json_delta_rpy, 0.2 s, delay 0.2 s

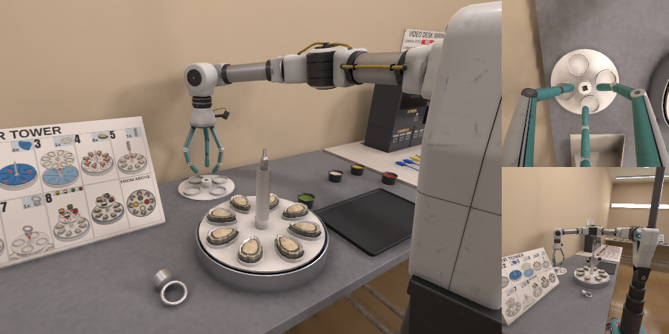R 715 -129 896, -1 0 -100, -72 69 0, 52, tips 0 -32 200, 28 16 200, -28 17 199. Base. Camera 14 366 1253, 65 -66 -38, -71 -71 1

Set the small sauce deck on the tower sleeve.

{}
